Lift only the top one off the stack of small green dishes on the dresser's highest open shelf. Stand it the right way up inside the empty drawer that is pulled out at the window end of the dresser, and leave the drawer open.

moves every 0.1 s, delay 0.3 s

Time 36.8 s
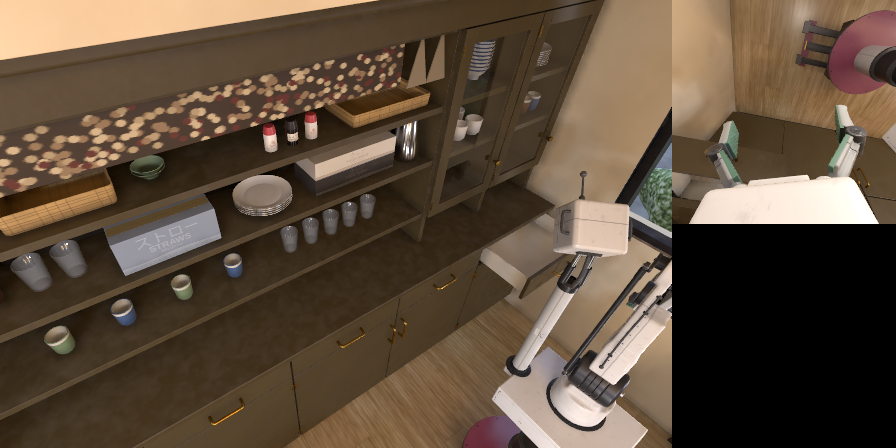C541 R796831483498599511440508420126e728689418

hold
R500498500
R500494500e500494500
R500487500e500486500
R500479500e501478501
R500472500e499473499
R500466500e495471496
R500467500e496471497
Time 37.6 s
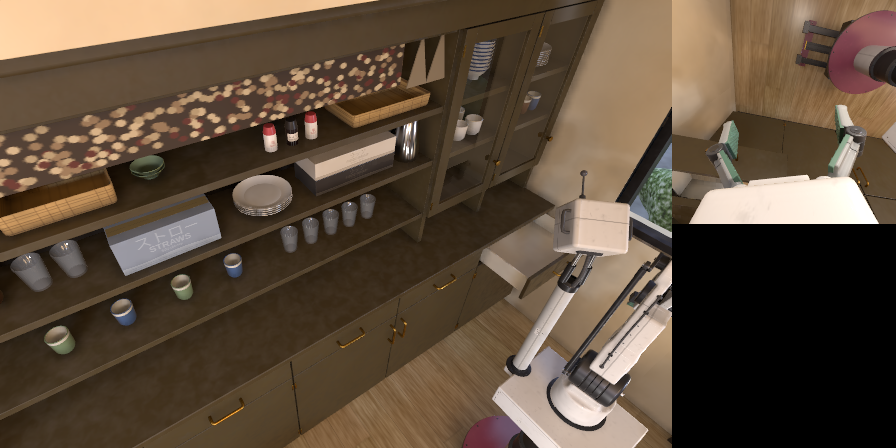C541 R796828483498599511440508420126e727686418

R500469500e498472498
R500472500e499473499
R500474500e500473500
R500474500e501473501
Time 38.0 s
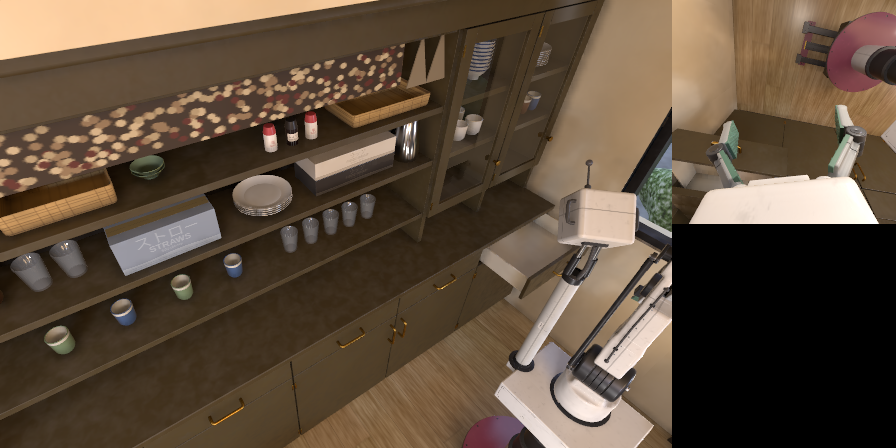C541 R796818483498599511440508420126e726677417

R500474500e501473501
R500473500e500473500
R500473500e500473500
R500473500e500473500
